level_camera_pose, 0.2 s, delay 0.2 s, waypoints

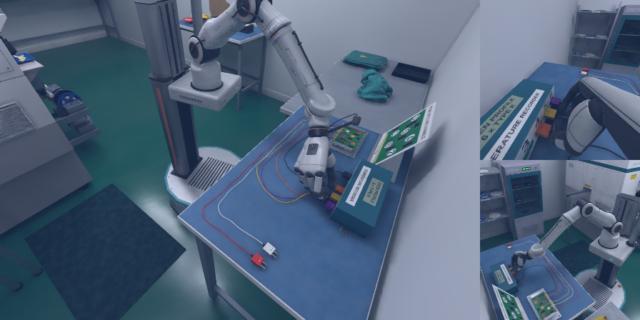R 321 589 452, 42 85 -33, -62 0 -78, 11, tips 24 44 154, 25 90 156, 9 62 105, -14 58 90, -31 55 84. Base. Camera 615, 2 70 71, 100 -3 0
R580647363542585467438500422011t500500500i500500500m500500500r500500500l500500500 B500500500

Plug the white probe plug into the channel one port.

R578643363542585467438500421013t500498500i500502500m499500500r500500503l501500501
